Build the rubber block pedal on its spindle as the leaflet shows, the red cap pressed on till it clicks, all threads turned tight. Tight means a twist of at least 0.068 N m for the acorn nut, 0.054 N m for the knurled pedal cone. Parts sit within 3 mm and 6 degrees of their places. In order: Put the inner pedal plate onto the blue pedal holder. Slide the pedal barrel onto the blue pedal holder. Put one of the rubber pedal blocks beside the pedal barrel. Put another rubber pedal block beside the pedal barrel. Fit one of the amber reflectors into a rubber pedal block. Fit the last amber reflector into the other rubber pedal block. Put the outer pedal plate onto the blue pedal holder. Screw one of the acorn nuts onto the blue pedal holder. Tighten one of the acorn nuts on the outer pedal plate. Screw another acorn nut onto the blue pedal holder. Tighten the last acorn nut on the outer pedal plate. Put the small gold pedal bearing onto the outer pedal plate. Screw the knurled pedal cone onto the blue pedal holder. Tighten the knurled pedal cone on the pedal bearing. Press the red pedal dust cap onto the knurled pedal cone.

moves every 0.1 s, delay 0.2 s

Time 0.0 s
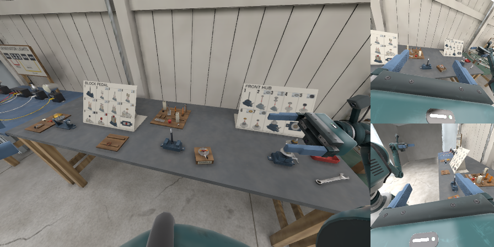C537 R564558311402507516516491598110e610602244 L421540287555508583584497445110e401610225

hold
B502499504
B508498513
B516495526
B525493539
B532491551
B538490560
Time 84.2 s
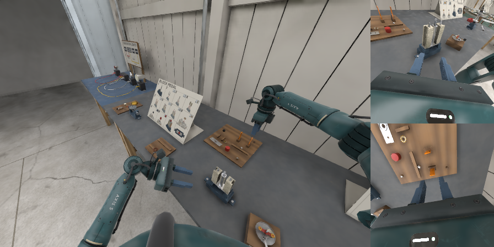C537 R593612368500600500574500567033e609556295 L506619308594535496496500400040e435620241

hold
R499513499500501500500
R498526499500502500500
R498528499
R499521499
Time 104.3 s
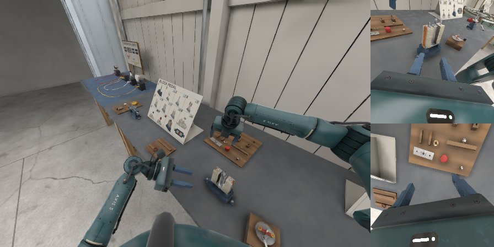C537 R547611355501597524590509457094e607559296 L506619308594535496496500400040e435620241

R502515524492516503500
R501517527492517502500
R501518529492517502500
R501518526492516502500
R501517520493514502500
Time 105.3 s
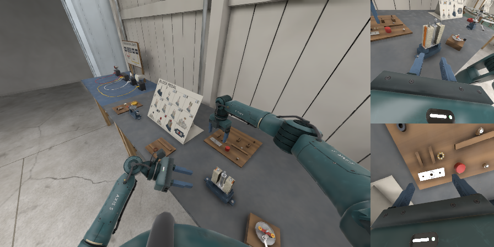C537 R548628377500600499559500420094e579564310 L506619308594535496496500400040e435620241

hold
R500508500
R500517500
R500522500
R500519501500500499500
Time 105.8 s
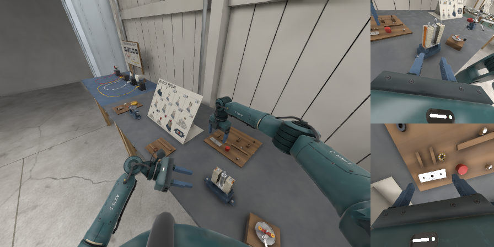C537 R548630377500600500559500420094e579565310 L506619308594535496496500400040e435620241

R500512500
hold
hold
hold
hold
R500501500
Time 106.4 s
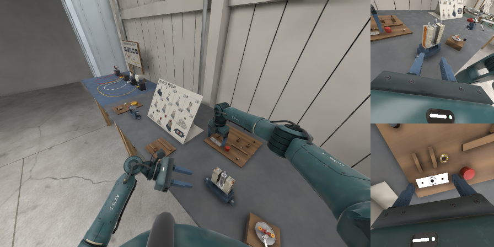C537 R548637377501600500559500420094e576568310 L506619308594535496496500400040e435620241

R500502500
R500503500
R500503500
R500503500
R500503500
R500503500
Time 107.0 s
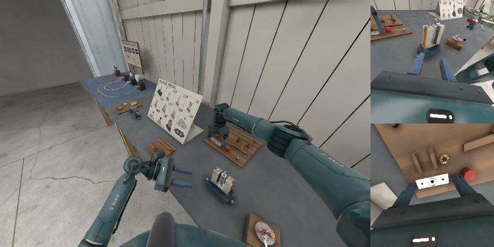C537 R548638377501600500559500420094e575569309 L506619308594535496496500400040e435620241

R500503500
R500503500500500501500
R500500500500500500500
hold
hold
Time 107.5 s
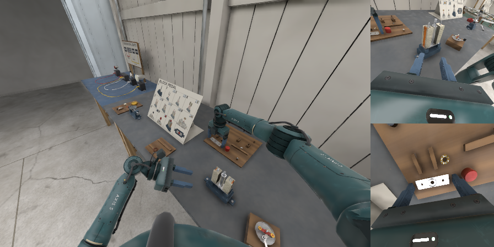C537 R548639378500600500559500420094e575569310 L506619309594535496496500400040e435620241

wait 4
R500499500
hold
R500499500500500501460
R500500500500500501460
R500500500500500500460
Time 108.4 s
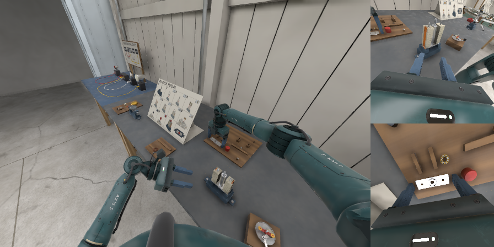C537 R548638377501600500559500420094e575569309 L506619308594535496496500400040e435620241

R500500500500500500460
R500500500500500500490
R500500500500500500490
R500500500500500500490
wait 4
R500486500
R500471499
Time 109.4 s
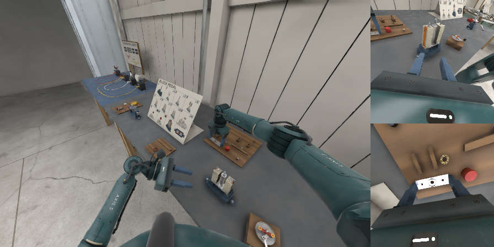C537 R548638377500600500559500420078e576569309 L506619308594535496496500400040e435620241

R499459495501500500500
R498457489503500500500
R497461480508499501500
R496468472511499501500
R495471465513498502500
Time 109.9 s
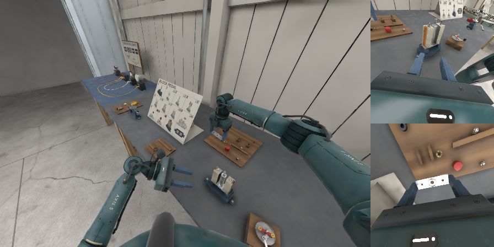C537 R547621374500600504560503420078e583563309 L506620308594535496496500400040e435620241

R493471461514498502500
R492472459514498502500
R492473457514498502500
R493478455509498501500
R493483454501497500500
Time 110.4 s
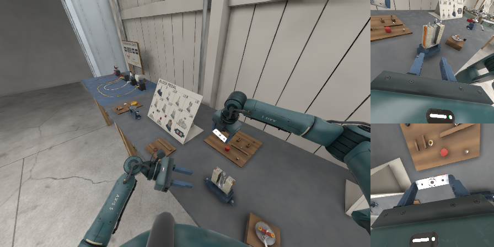C537 R544606355497595530562525426078e605560297 L506619308594535496496500400040e435620241

R493489452493497499500
R493494450486498497500
R494498448482498496500
R493500446481497496500e495497506
R494503450483497497500e495497505
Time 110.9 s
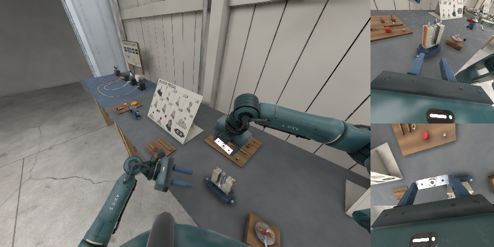C537 R541599332497597526565522427078e612557292 L506619308594535496496500400040e435620241

R495507458486498497500e496502504
R496510471491499498500
R497511484
R499508494
R499504498
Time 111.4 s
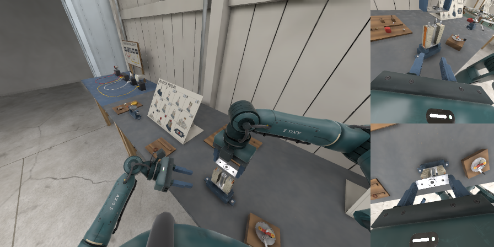C537 R538602309502600500569499427078e609557294 L506619308594535496496500400040e435620241

hold
hold
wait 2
R500502500
R500503500500501501500
R500503500
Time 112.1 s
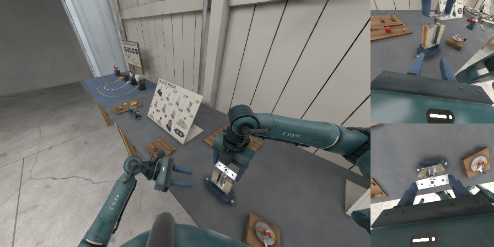C537 R538603308502600500568498427078e609558294 L506619308594535496496500400040e435620241

R500503501
R499504500
R499504500
R500505500
R500505500
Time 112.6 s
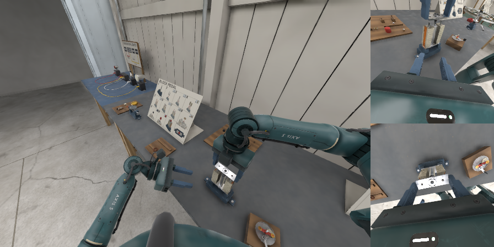C537 R538605308501600500568499426078e610559293 L506619308594535496496500400040e435620241

R500506500
R500506500
R500506500
R500505500
R500505500
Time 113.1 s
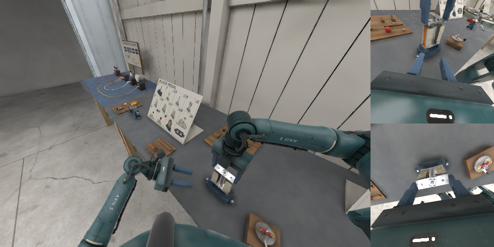C537 R537608308501600500568499427078e610561293 L506619308594535496496500400040e435620241

R500505500
hold
hold
R500501499500500500510
R500501499500500500508
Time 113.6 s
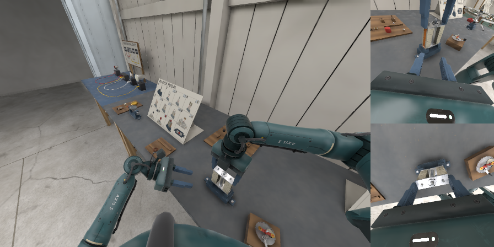C537 R537610308501600500568499427078e610562293 L506619308594535496496500400040e435620241

R500500500
hold
hold
hold
hold
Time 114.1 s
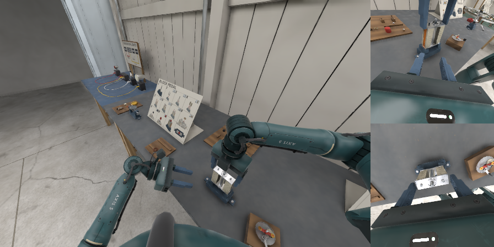C537 R537610308501600500568499427086e610562293 L506619308594535496496500400040e435620241

hold
R500488500
R500477500
R501477501500497500500
R502484502500492500500
R504489504500487500500
R505492506500483500460
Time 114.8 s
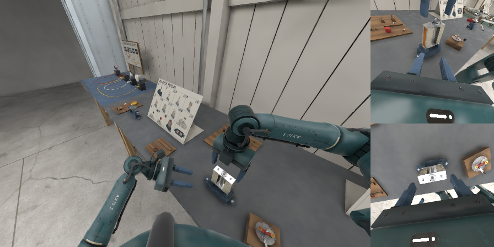C537 R538603308501600500570499429086e610559294 L506619308594535496496500400040e435620241

R507496509500482500460
R508498510500481500460
R508500510500481500460
R507501508500481500461
R506501508500481500500
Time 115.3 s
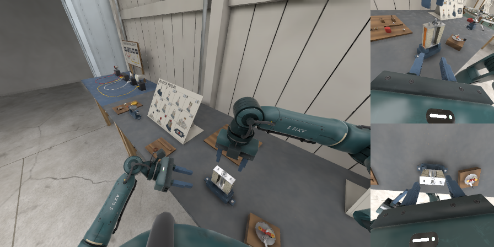C537 R541600312501600500589500454061e611557292 L506619308594535496496500400040e435620241

R506501508500481500500
R506501508500482500500
R507502508500482500500
R507502508500481500500
R506502507500481500500
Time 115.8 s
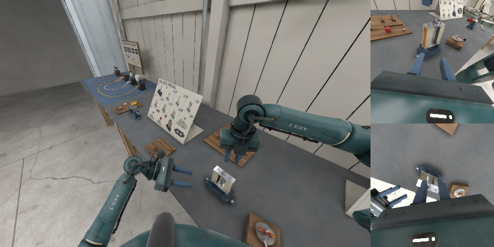C537 R544600316500600500599500484026e613556290 L506619308594535496496500400040e435620241

R506502507500481500500
R507502508500481500500
R507502508500481500500
R506503508500482500500
R506503508500482500500e501496499
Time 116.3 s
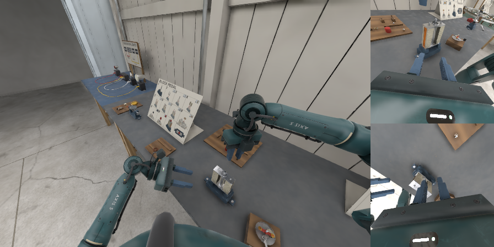C537 R548601320500600500598500522026e615556289 L506619308594535496496500400040e435620241

R506504507500481500500
R506504507501481500500
R506504508501481500500
R507505508500481500500
R507505508500481500500
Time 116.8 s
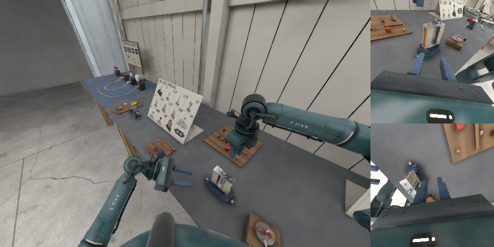C537 R551603324500600500584500554026e616556288 L506619308594535496496500400040e435620241

R507506507500481500500
R506506508500481500500
R506506508500481500500
R506506508500482500500
R507507507500482499500
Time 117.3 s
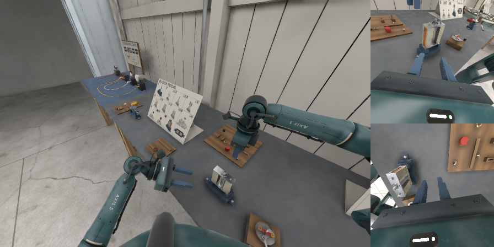C537 R554606329499600500561500580026e617556287 L506619308594535496496500400040e435620241

R506507507500481499500
R506508508500481500500
R506508508500481500500
R507508508500481500500
R506509508500481500500
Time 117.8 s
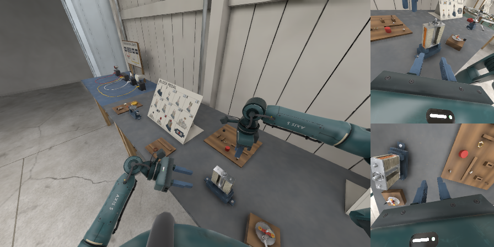C537 R558610333500600500530500595026e617557287 L506619308594535496496500400040e435620241

R507509508500481500500
R507510508500481500500
R508511510500482500500
R509513511500482500500
R509514512500481500500
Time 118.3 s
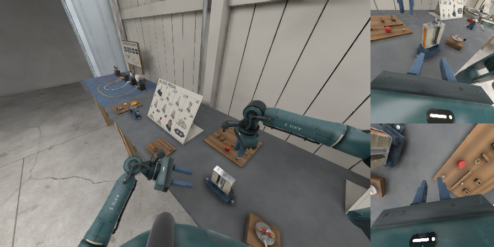C537 R562615337500600499496501600026e617558286 L506619308594535496496500400040e435620241

R509513511500481500500
R508512509501481500500
R507510507501481500500
R506509506500482500500
R505509506500484500500
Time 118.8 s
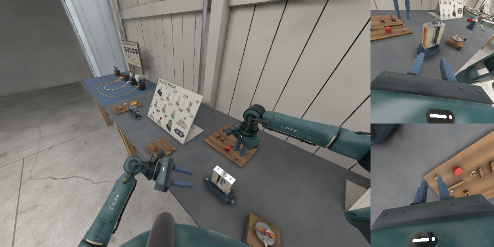C537 R566622342500600500462500592026e616560287 L506619308594535496496500400040e435620241

R504511506500490500500
R504512506
R503508504
hold
hold
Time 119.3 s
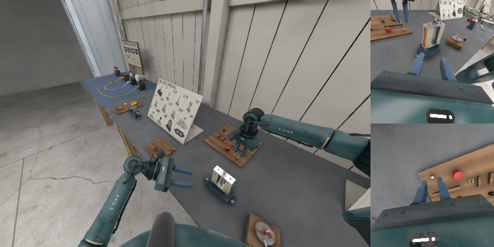C537 R568627345499600500445500584026e615561288 L506619308594535496496500400040e435620241

hold
R502512500500503499500
R503524501500505499500e498506500
R502527500500504500500e497506501
R501520500
R500511500500501500500
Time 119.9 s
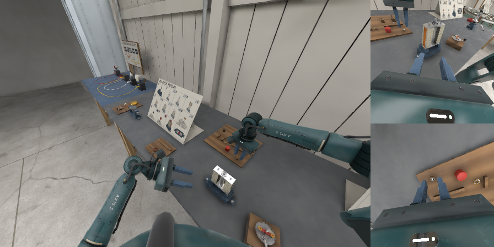C537 R570634346500600500449501586026e614563288 L506619308594535496496500400040e435620241

R500504500
hold
R501500500500500500474
R500500500
hold
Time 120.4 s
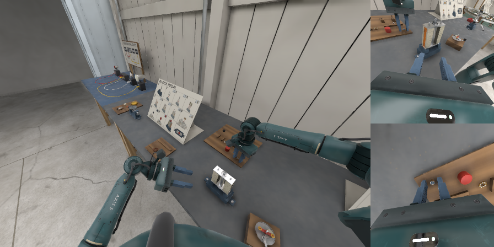C537 R570638346500600500450500587026e613565288 L506620308594535496496500400040e435620241

hold
hold
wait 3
R500485500
R500470500
R499465499501498500500
